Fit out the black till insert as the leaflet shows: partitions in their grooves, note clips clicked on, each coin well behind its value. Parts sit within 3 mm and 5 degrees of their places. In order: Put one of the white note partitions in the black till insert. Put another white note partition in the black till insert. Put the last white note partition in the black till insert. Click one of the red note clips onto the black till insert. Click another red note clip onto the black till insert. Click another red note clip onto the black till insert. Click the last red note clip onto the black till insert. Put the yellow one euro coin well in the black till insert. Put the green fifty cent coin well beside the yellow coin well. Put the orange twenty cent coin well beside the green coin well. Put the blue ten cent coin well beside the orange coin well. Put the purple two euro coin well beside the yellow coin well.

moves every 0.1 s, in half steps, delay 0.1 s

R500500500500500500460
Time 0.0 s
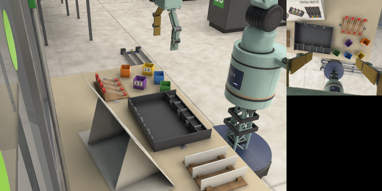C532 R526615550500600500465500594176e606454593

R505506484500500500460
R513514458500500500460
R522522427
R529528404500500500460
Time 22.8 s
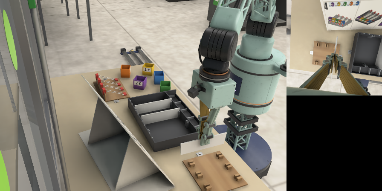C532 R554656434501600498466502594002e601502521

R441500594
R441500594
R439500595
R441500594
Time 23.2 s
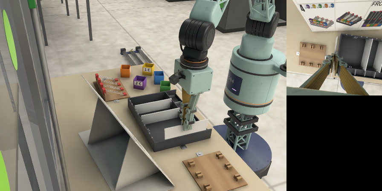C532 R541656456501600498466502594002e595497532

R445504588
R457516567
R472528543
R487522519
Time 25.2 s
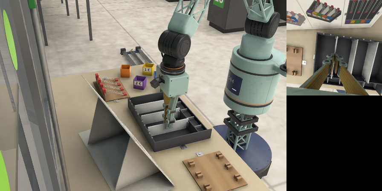C532 R528672477500600500466500594002e582501536

hold
hold
hold
R500484500
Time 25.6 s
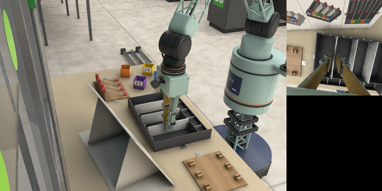C532 R528672477500600500466500594020e582501536

R500458500
R487436511500500500522
R466430531
R440446552
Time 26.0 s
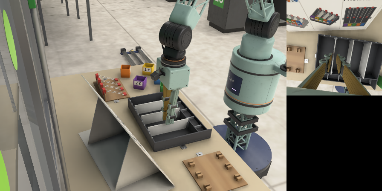C532 R526663478499600500465500594021e585497539

R423472566
R414494576
R411502579
R412500578
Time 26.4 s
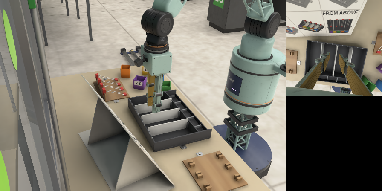C532 R511658492500600499465501594042e579494549

R414500576
R412500576
R410498577
R412500578
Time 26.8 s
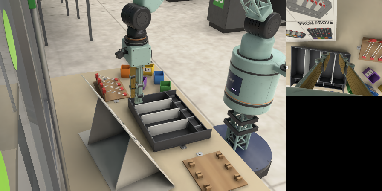C532 R493657507501600499465501594042e569497558

R412500576
R412500576
R412498576
R412502576
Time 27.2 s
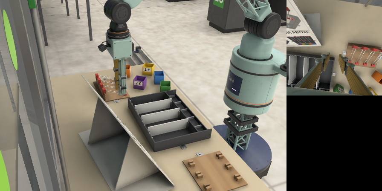C532 R474657523501600499465501594042e559501567

R414504576
R424508568
R440514554
R462514532
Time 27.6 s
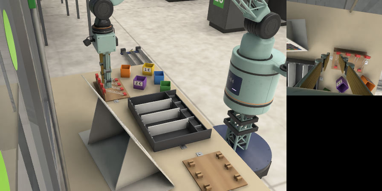C532 R458658538501600499465501594042e549507575

R483508512
hold
hold
R500500500
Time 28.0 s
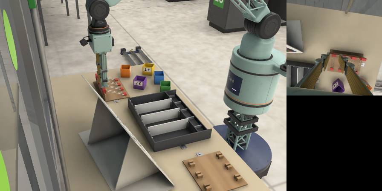C532 R454659541500600500465500594042e545509577

R500510500
R502524499
R504536499
R504538499
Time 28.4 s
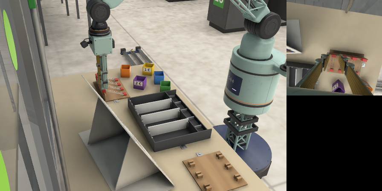C532 R454663541500600500465500594042e545510577

R502528499
hold
hold
R500498500500500500460
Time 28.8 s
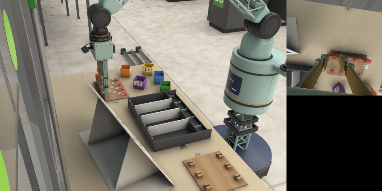C532 R455667541500600500466500594042e543512576

R500500500500500500460
R500502500500500500460
R500500500500500500468
hold
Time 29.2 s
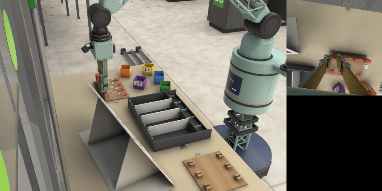C532 R455667541500600500465500594021e543512576

hold
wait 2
R500472500
R503442497
R511416482
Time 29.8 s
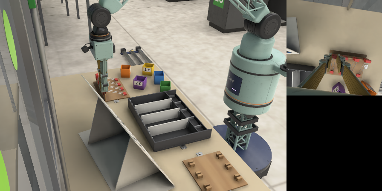C532 R455666541500600500465500594021e544512576

R525414462
R543442435
R558474415
R562500403
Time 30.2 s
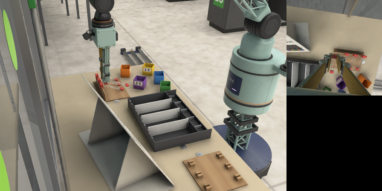C532 R460650534499600500466500594021e552503574

R564500402
R565500404
R565500404
R567500404
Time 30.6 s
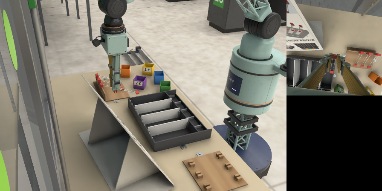C532 R473650514499600501466498594021e560502563

R564500402
R564502402
R564502402
R565500404
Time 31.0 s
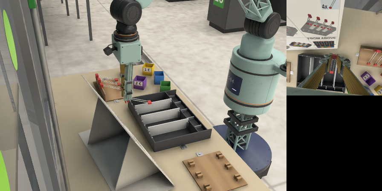C532 R486649494499600501466499594021e567502552

R565498404
R565500404
R563504405
R556518416
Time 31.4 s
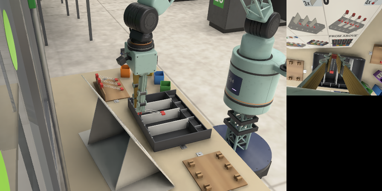C532 R500650473499600501466499594021e574503541

R545536432
R526552459
R509552484
R501534497
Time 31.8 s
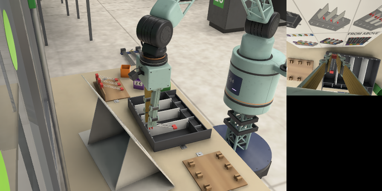C532 R509656459499600502466498594021e578508531

hold
hold
hold
R501512502
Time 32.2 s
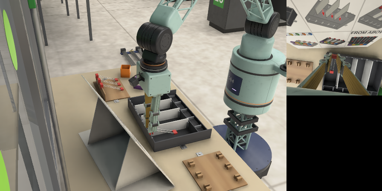C532 R510660459500600500466500594021e577510531

R501522502
R500528500
R500524500
R500524500
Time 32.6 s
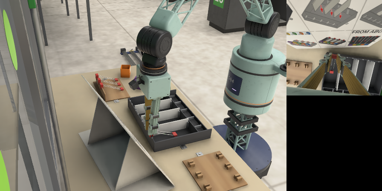C532 R510664459500600500466500594021e576511530

R500526500
R500520500
R498522501
R498524501
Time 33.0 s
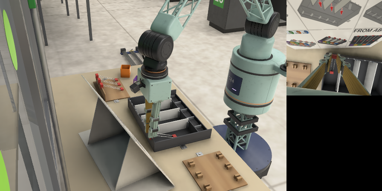C532 R510667459499600500466500594021e575512529

R498522501
R500510500
R500498500
R498494501
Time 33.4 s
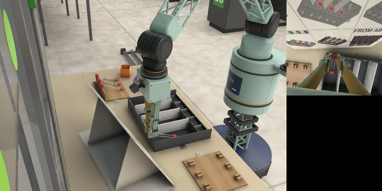C532 R510667459500600500466500594021e575513529

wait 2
R500500500
R500504500499500498514
R498506501
hold
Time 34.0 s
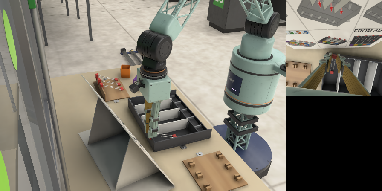C532 R510667459500600500466500594021e575513529

hold
hold
hold
R500496500
R501472502
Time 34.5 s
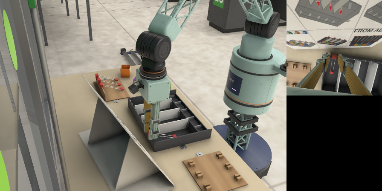C532 R510667459500600500466500594035e574513529

R495448510500500500507
R477444537
R455460568
R443482589
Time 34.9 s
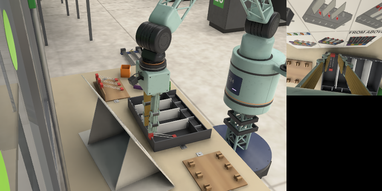C532 R508659462500600500465500594037e576508533

R442492596
R440500596
R438500597
R438500597503500501500
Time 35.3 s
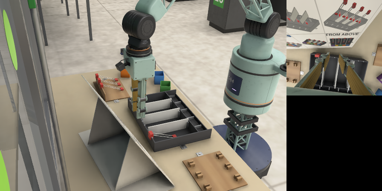C532 R496657481501600499465501594042e570505545

R440502596
R440502596
R438500597
R438498597
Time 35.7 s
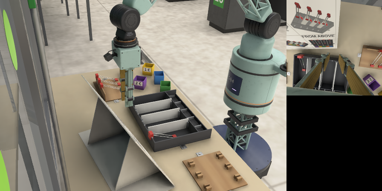C532 R485657498501600499465501594042e562503556

R439500595
R439500595
R440500596
R440500596
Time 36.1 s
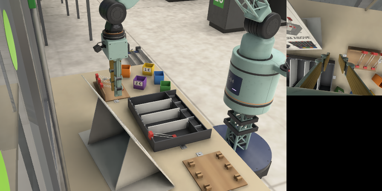C532 R471657521501600499465501594042e555504567

R440502596
R439504595503498501500
R440508592
R454512575
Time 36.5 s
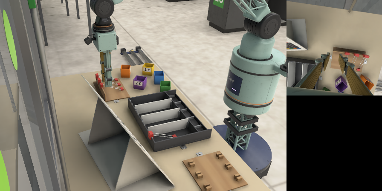C532 R458657541501600499465501594042e548506578

R465514554
R482510527
R494506508
hold
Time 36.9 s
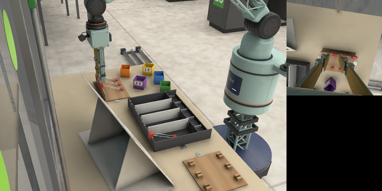C532 R450659553501600499465502593042e543509584

hold
R500518500
R500532500
R499542498500502500500
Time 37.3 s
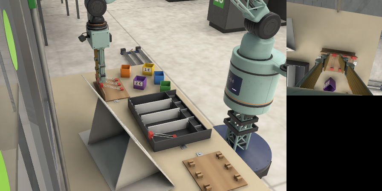C532 R450660553500600500465500594042e543509584

R499534498
R499520498
R500508500
hold
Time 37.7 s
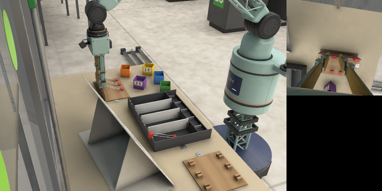C532 R450668553501600500465500594042e540513583

R500498500500500500460
R500500500500500500460
R500500500500500500460
hold
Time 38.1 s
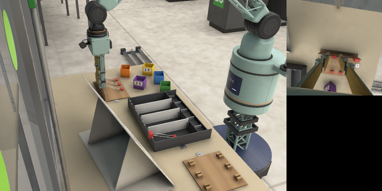C532 R450667553500600500465500594042e540513583

R500500500500500500467
hold
hold
hold
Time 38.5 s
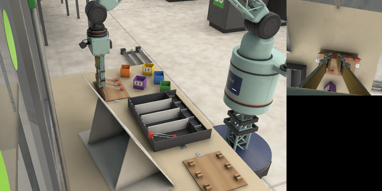C532 R450667553500600500465500594021e541513583

R500474500
R501446497
R510418486
R521418470
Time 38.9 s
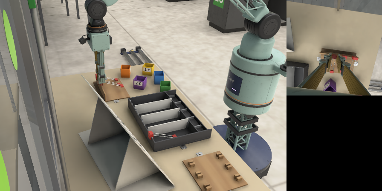C532 R450660553500600500465500594021e542510583

R540440444502500499500
R554470423
R561494412
R564498409
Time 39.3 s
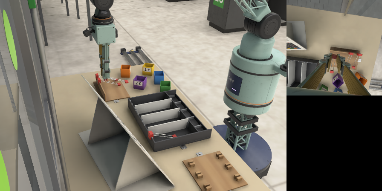C532 R458650542499600500465500594021e551502579

R562500409
R562502409
R563502411
R563500411
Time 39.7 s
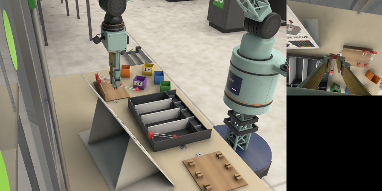C532 R472650521499600501465499594021e559500568

R562500409
R562498409
R563500411
R565500411
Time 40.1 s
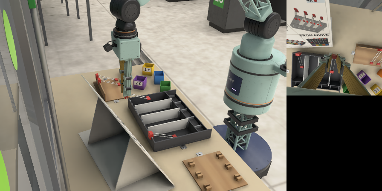C532 R485650502499600501466499594021e566499558

R564500409
R561504412
R553520425
R541538440
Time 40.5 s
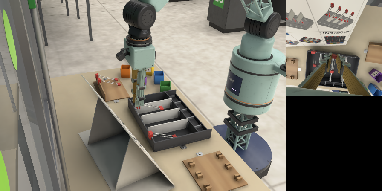C532 R498650484499600501465499594021e573499548

R522552465
R508550487
R500532500
hold
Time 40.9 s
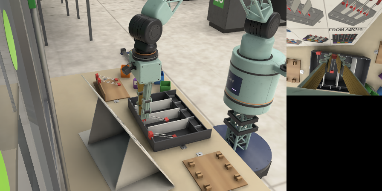C532 R503660478500600501465499594021e573504541

R501500502
hold
R500504500
R500512500
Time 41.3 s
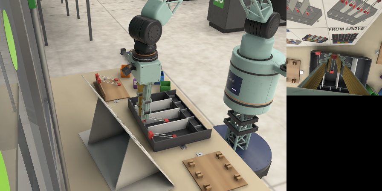C532 R503660478500600500465500594021e572504541

R500520500
R500524500
R500522500
R500524500
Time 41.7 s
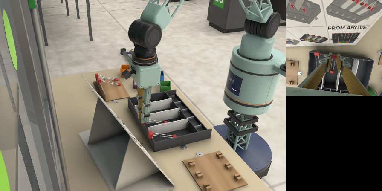C532 R503664478500600500465500594021e571506540

R500524500
R500522500
R500522500
R500524500
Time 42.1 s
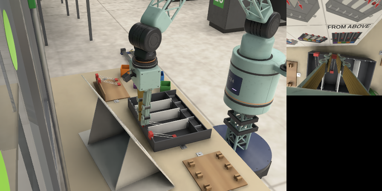C532 R503667478500600500465500594021e570508539

R500522500
R500510500
R500498500
R500494500
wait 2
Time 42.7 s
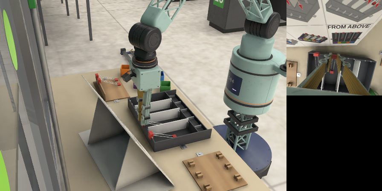C532 R503667478500600500465500594021e570508539

R500500500
R500504500500500500514
R500506500
hold
hold
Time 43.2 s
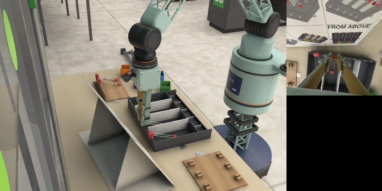C532 R503667478500600500465500594029e570508539

hold
hold
R500496500
R499474503
R494452508500500500507
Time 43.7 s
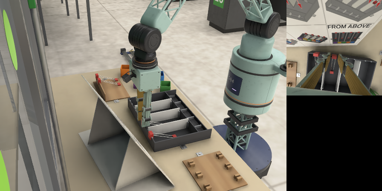C532 R503667478500600500465500594035e570508539

R477446533
R461458560
R447478581
R443490589
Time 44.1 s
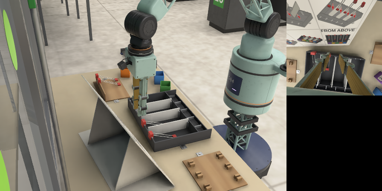C532 R497657486500600500465500594042e571503545

R442500589
R440502592
R440502592
R440502592
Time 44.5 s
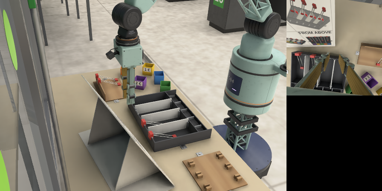C532 R485657505501600499465501594042e564501556

R442502589
R442500589
R442500589
R442500589
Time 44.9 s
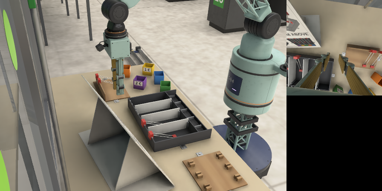C532 R473657524501600499465501594042e557502567

R442500589
R440500592
R442500589
R442502589
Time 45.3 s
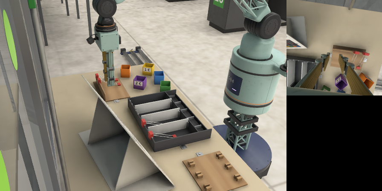C532 R461657543501600499465501594042e551504577

R442504589
R443508587
R456512570
R468514549
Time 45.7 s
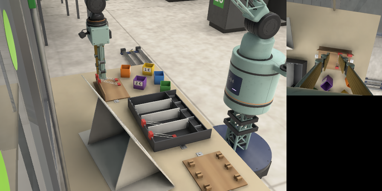C532 R449658561501600499465501594042e543508587

R483510525
hold
hold
R501500497
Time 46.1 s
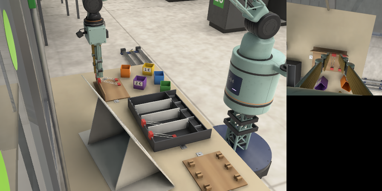C532 R446660565501600499465501594042e540510591

hold
hold
R500516500
R500532500
